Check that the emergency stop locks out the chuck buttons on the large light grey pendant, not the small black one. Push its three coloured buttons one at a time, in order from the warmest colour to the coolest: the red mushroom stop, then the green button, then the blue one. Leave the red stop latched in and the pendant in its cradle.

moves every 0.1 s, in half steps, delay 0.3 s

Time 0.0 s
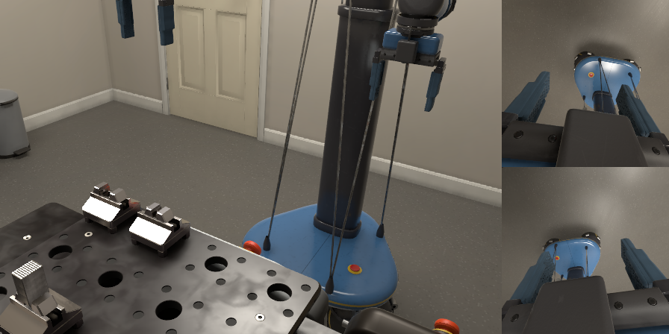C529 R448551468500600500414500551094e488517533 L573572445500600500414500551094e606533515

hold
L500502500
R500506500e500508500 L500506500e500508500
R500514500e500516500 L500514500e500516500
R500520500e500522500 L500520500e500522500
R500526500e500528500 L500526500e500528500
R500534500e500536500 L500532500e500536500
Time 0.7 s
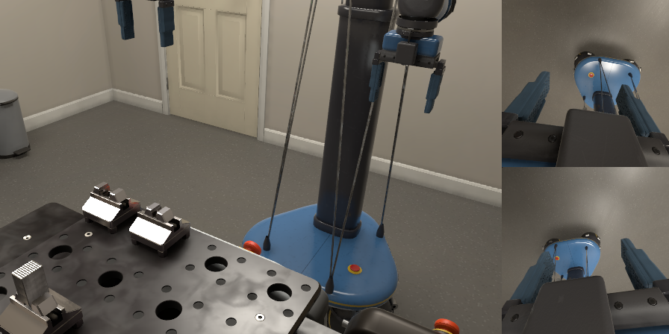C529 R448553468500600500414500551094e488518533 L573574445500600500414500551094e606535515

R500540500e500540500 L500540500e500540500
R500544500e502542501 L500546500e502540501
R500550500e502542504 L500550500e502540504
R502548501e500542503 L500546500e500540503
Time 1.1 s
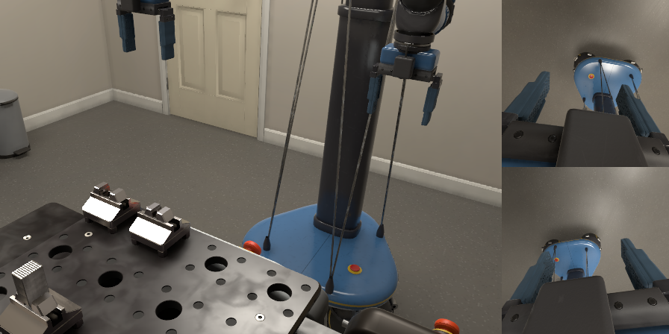C529 R448560468500600500414500551094e488526533 L573582445500600500414500551094e606542515

R502540501e500540500 L502540501e502540501
R500536500e500540500 L502538501e500540500
R500538500e500540500 L499538502e500540500
R500540500e500540500 L499538502e500540500
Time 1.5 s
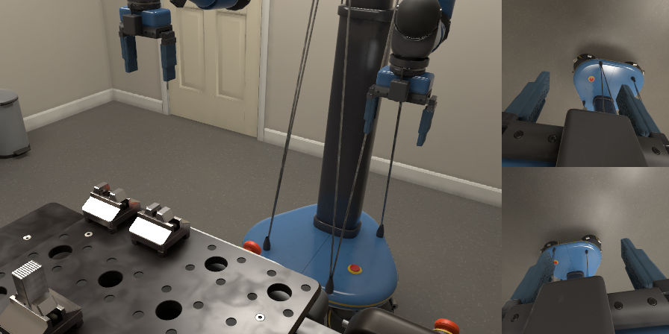C529 R448571468500600500414500551094e489535533 L573592445500600500414500551094e606551516

R500540500e500540500 L500540500e500540500
R500538500e500540500 L500540500e500540500
R500540500e500540500 L500540500e500540500
R500538500e500540500 L500538500e500540500
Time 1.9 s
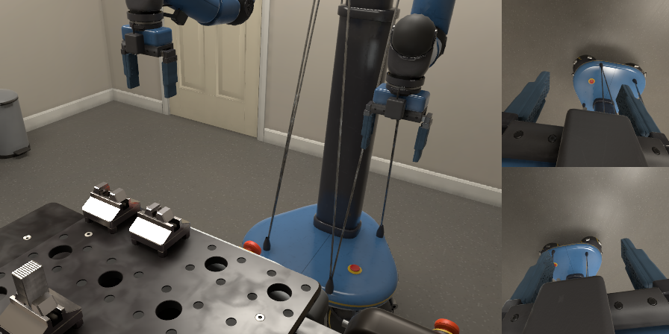C529 R448580468500600500414500551094e489544533 L573601445500600500414500551094e606560516

R499540502e500540500 L500540500e500540500
R499538502e500540500 L500538500e500540500
R502538501e500540500 L500538500e500540500
R502538501e500540500 L500536500e500540500
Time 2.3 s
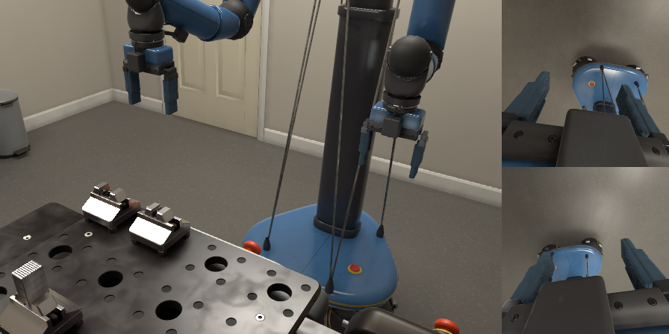C529 R448589468500600500414500551094e489553533 L573610445500600500414500551094e606569516

R500540500e500540500 L500540500e500540500
R500540500e500540500 L500540500e500540500
R500538500e500540500 L502538501e500540500
R500540500e500540500 L502540501e500540500
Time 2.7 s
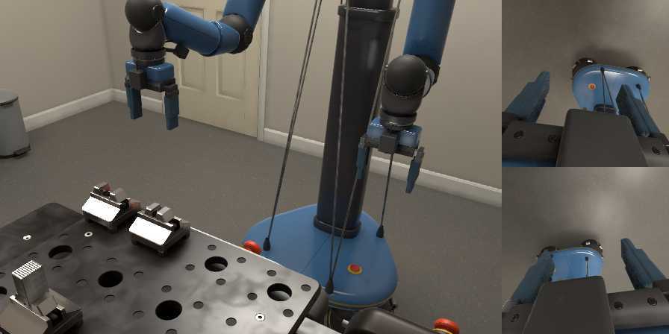C529 R448598468500600500414500551094e489562533 L573619445500600500414500551094e606578516

R500540500e500540500 L500540500e500540500
R500536500e500540500 L500538500e500540500
R500538500e500540500 L500538500e500540500
R500540500e500540500 L500540500e500540500
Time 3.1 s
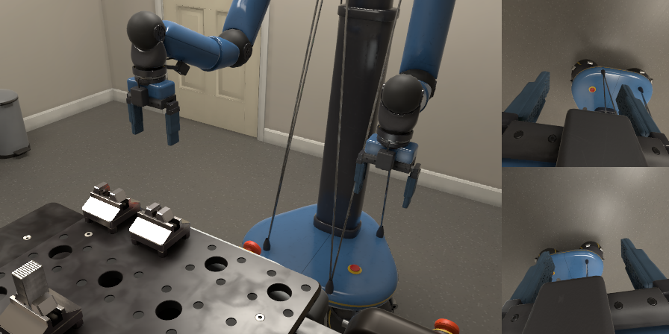C529 R448607468500600500414500551094e489571533 L573628445500600500414500551094e606587516

R500542500e500540500 L500542500e500540500
R500540500e500540500 L500540500e500540500
R502538501e500540500 L500538500e500540500
R502536501e500540500 L500538500e500540500
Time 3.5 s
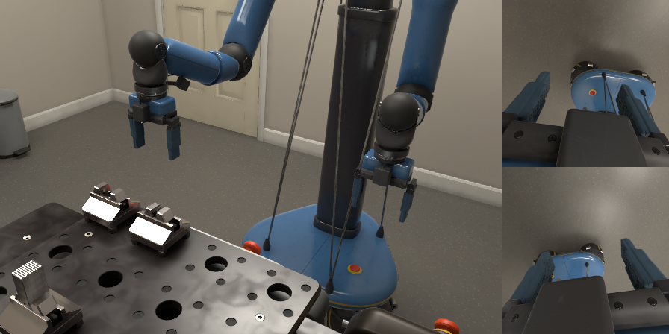C529 R448616468500600500414500551094e489580533 L573638445500600500414500551094e606596516

R500540500e500540500 L500538500e500540500
R500540500e500540500 L500538500e500540500
R500540500e500540500 L500540500e500540500
R500538500e500540500 L500540500e500540500
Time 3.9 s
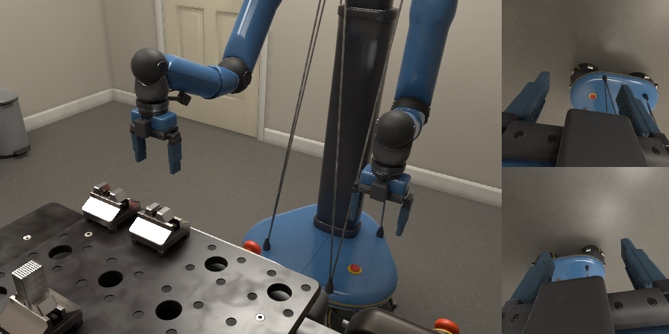C529 R448625468500600500414500551094e489589533 L573646445500600500414500551094e606605516

R500538500e500540500 L502538501e500540500
R500536500e500540500 L502536501e500540500
R500532500e498538499 L500534500e498540499
R500526500e498536499 L500528500e500538497
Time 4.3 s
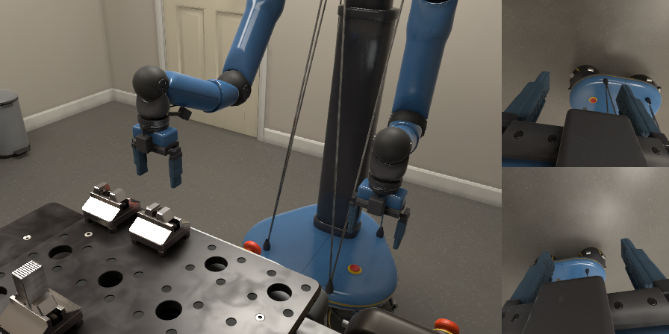C529 R448634468500600500414500551094e489598533 L573655445500600500414500551094e606615516

R500520500e498528499 L500520500e498528499
R500514500e500516500 L500512500e500516500
L499506502
hold
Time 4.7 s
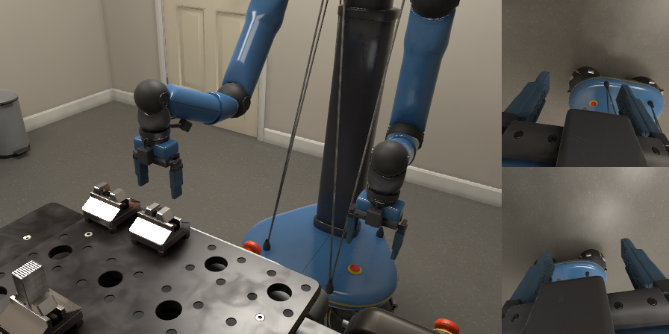C529 R448640468500600500414500551094e488606533 L573662445500600500414500551094e606623515

hold
hold
L484480484490500505460
L467458467481500510460
L455442457474500515460
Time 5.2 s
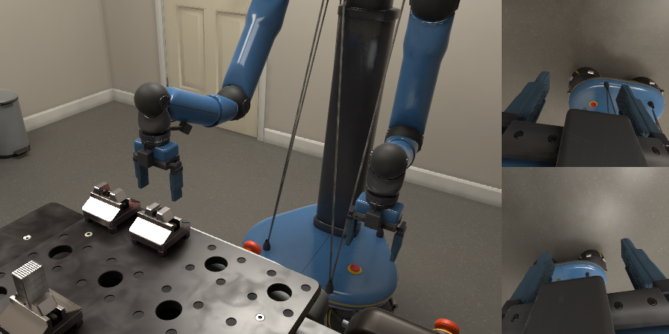C529 R448641468500600500414500551094e488606533 L573662445500600500414500551094e606623515

L448434451472500518500
L443430447469500518460
L443428444468500520460
L443428447468500520460
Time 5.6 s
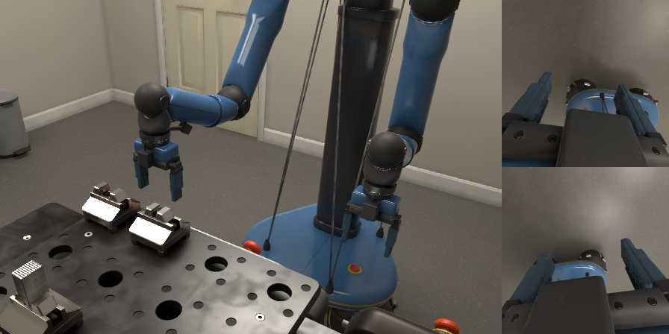C529 R448641468500600500414500551094e488606533 L565652438491598485414500551073e604623512

L443428444469500518460
L443430444469500518460
L443428444468500520460
L443428444468500520463
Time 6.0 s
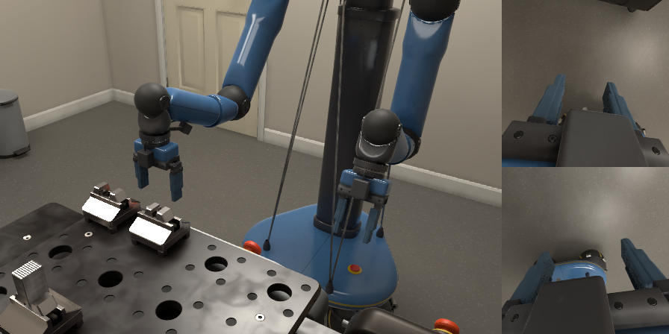C529 R448641468500600500414500551094e488606533 L552636426478590462414500551054e600622507

L443430444469500518500
L442432441467500517500
L442434441466500519500
L442436438468502520500
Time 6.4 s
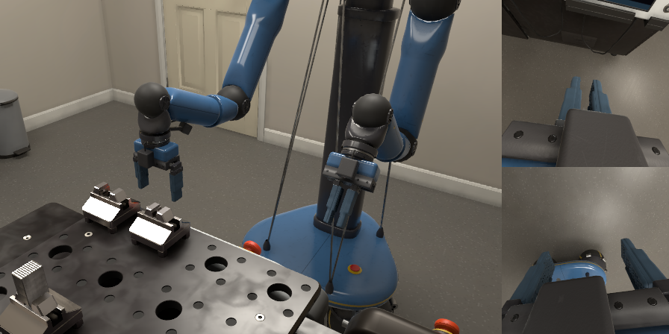C529 R448641468500600500414500551094e488606533 L539620413465574442414500551001e595620502

L442440435469502518500
L443448434469500518500
L446458436470500517500
L457476445476500513500
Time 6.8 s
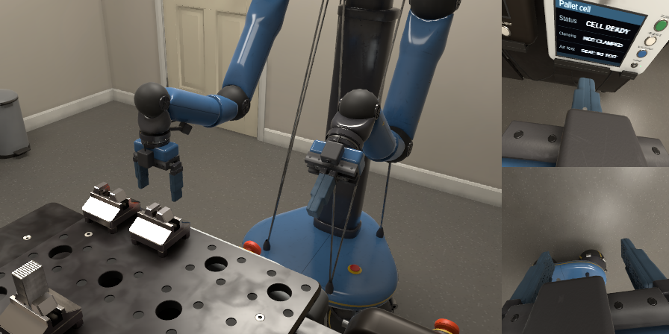C529 R448641468500600500414500551094e488606533 L525605399456552427414500552000e590617496

L471490457483500511500
L485498477489500507500
hold
hold
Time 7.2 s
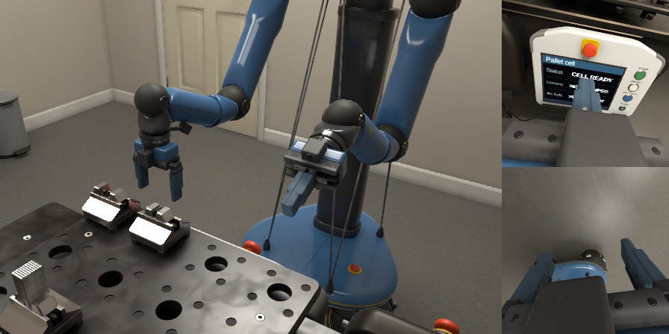C529 R448641468500600500414500551094e488606533 L514598386451531419414500551000e586615491

hold
L483502473
L464504446
L461508444
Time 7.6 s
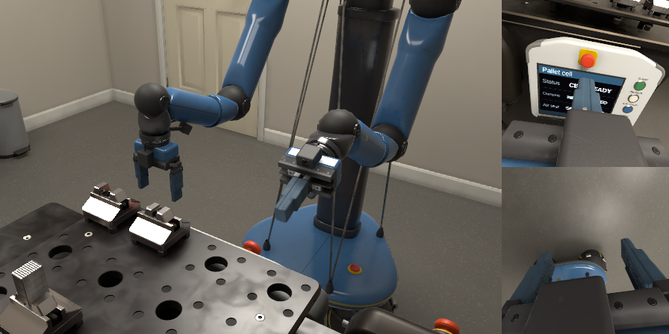C529 R448641468500600500414500551094e488606533 L513597384451528418414500551000e586615491

L469512453
L480508468
L488504480
L493502486
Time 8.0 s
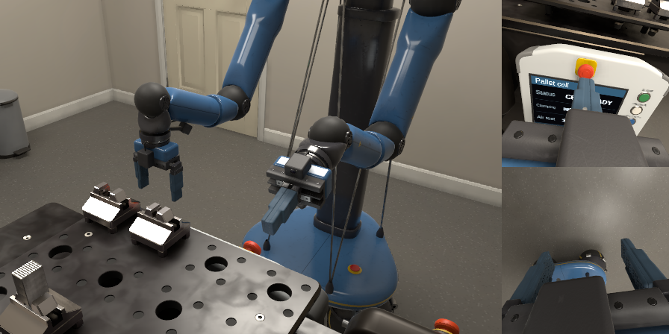C529 R448641468500600500414500551094e488606533 L506599374451528418414500551000e579609482

L493504489
L495504490
L495502490
L493502489
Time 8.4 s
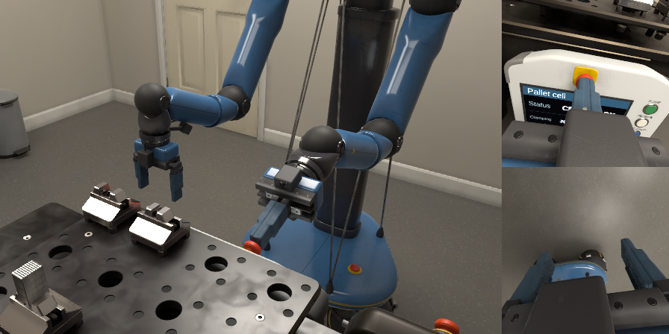C529 R448641468500600500414500551094e488606533 L503600370451528418414500551000e578606480

L493502489
R500500500
hold
hold
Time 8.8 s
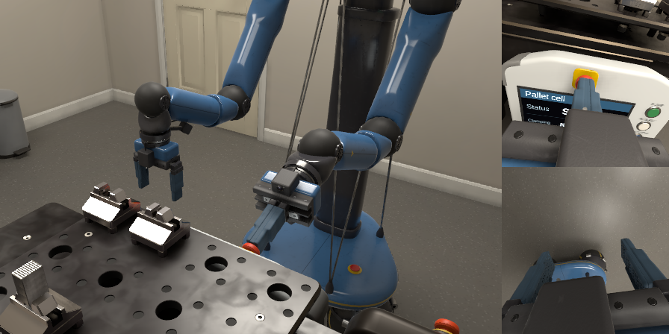C529 R448641468500600500414500551094e488606533 L502601368451528418414500551000e577605479

hold
L503500505
L505498519
L491502542
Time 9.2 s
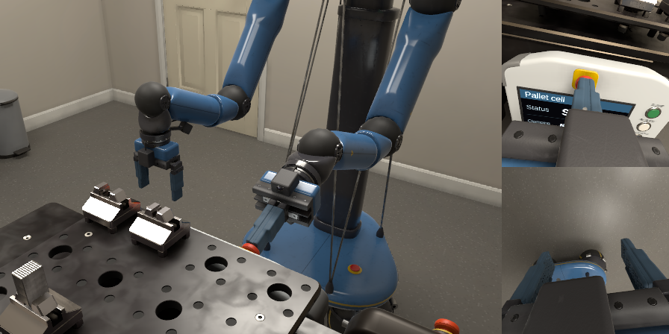C529 R448641469500600500414500551094e488606533 L502601368451528418414500551000e577605478

L469506558
L450516560
R499500502 L435522552
L426530545
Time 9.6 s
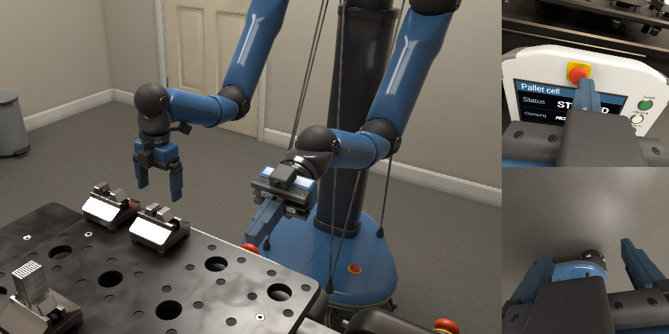C529 R448641468500600500414500551094e488606533 L500602376451528418414500551000e577608484

L424530535
L429528522
L441524508
L461516496
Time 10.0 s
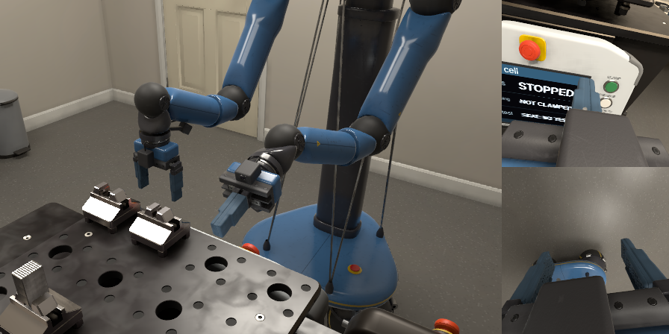C529 R448641468500600500414500551094e488606533 L484608386451528417414500551000e571607488

L481510489
L492506488
L496502489
L496500492
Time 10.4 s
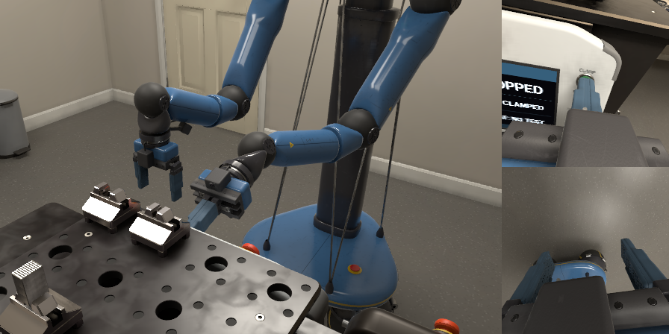C529 R448641468500600500414500551094e488606533 L475612386451528417414500551000e565603486

L495502493
L497502495
L497502495
hold
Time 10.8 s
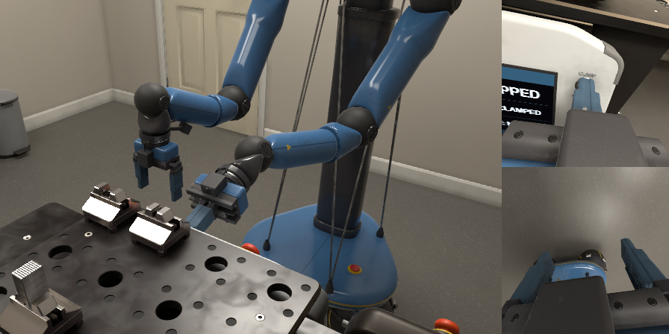C529 R448641469500600500414500551094e488606533 L474612384451528417414500551000e564601484

hold
L503500505
L510498516
R501500498 L518510531
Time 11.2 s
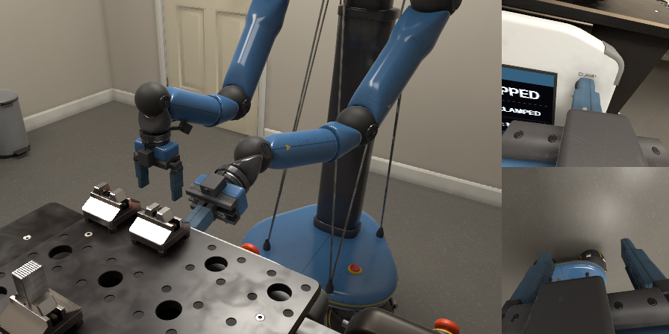C529 R448641469500600500414500551094e488606533 L474612384451528418414500551000e563601484

L525524545
R502498501 L523546541
L515564526
L503566505
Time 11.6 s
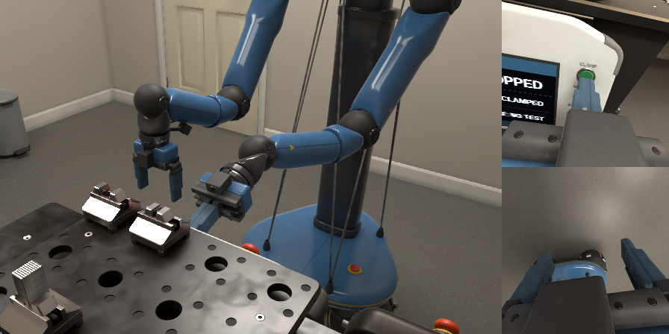C529 R448641468500600500414500551094e488606533 L477615390451528418414500551000e568607489

L493554489
L491530482
L492512485
L492504488
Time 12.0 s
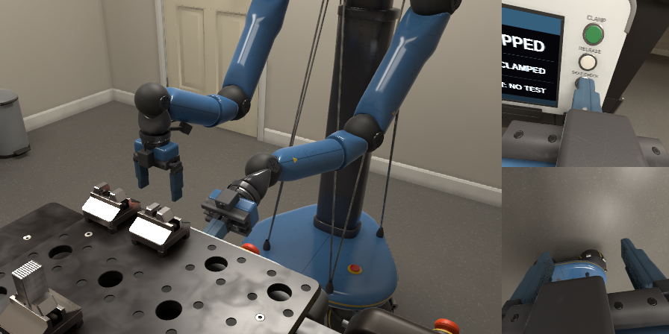C529 R448641468500600500414500551094e488606533 L479628392451528418414500551000e570608491

L495502490
L496500492
L495502493
L497502495
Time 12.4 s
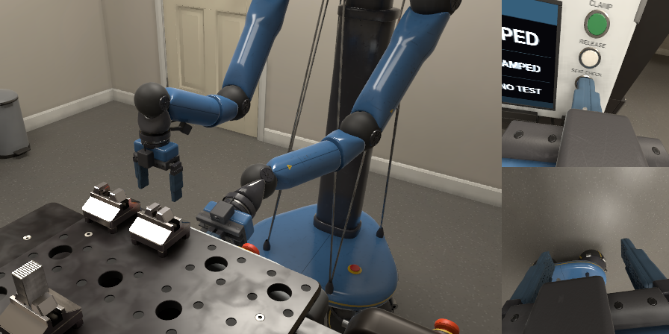C529 R448641468500600500414500551094e488606533 L477630389451528418414500551000e567606488

L497502495
L497502495
hold
hold
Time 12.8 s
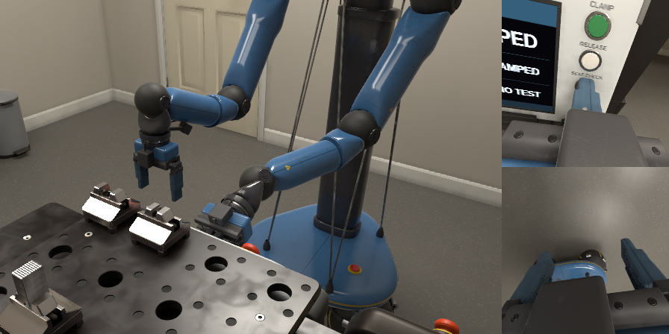C529 R448641469500600500414500551094e488606533 L476631389451528418414500551000e566605487

L507496514
L519488534500500500540
L535480558500500500540
L546472578500500500540
L552470588500500500540
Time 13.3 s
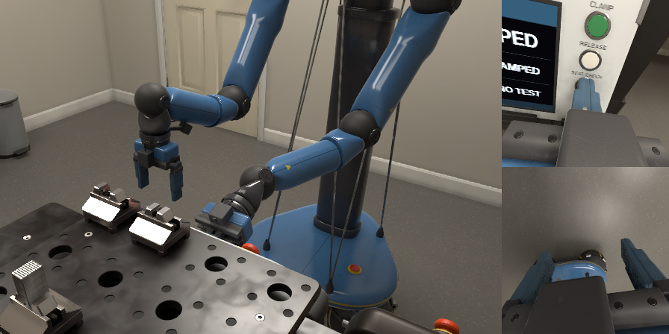C529 R448641468500600500414500551094e488606533 L478630391451528418414500551000e569608491

L550470587500500500540
L543474573500500500540
L535480555500498500540
L518490531499498502536
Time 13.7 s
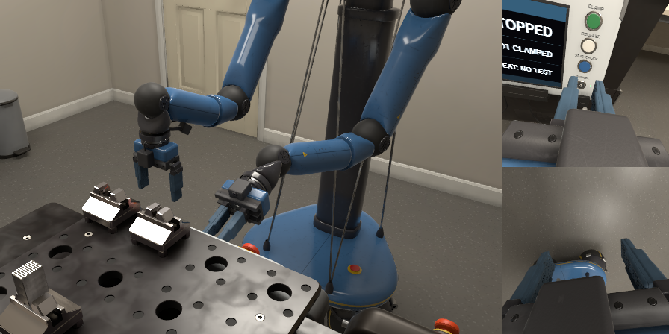C529 R448641468500600500414500551094e488606533 L488624408451528418414500552037e583618504

L505496510
L500498500500500500500
hold
hold
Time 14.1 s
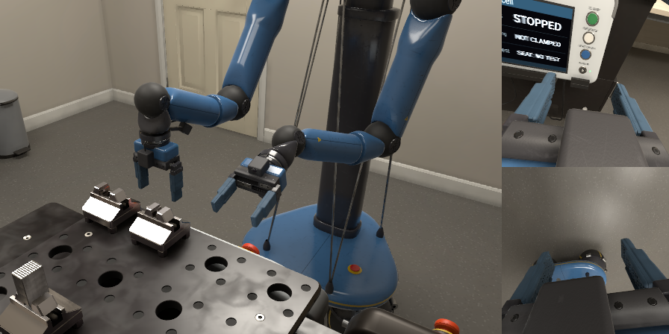C529 R448641468500600500414500551094e488606533 L494621418451528417414500551093e589620509

hold
hold
hold
hold
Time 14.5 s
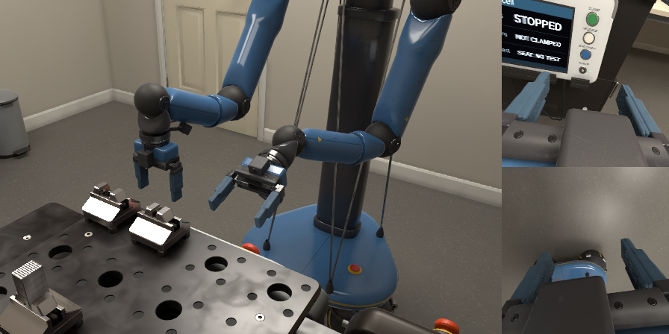C529 R448641468500600500414500551094e488606533 L494621418451528418414500551094e588620509

hold
hold
hold
hold
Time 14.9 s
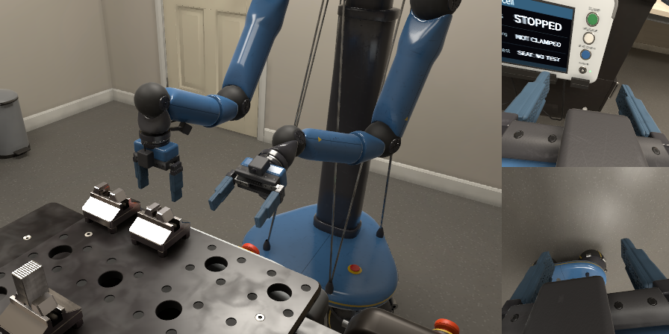C529 R448641468500600500414500551094e488606533 L494621418451528418414500551094e588620509

hold
hold
hold
hold
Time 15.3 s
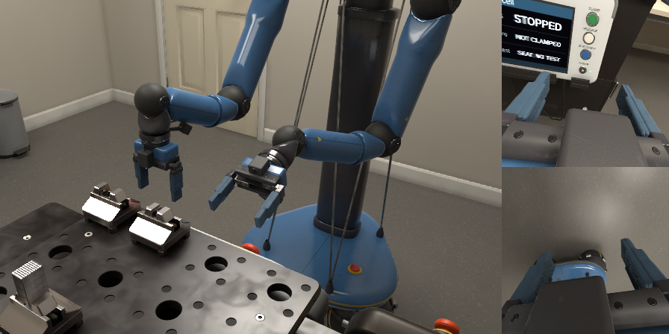C529 R448641468500600500414500551094e488606533 L494621418451528418414500551094e588620509

done
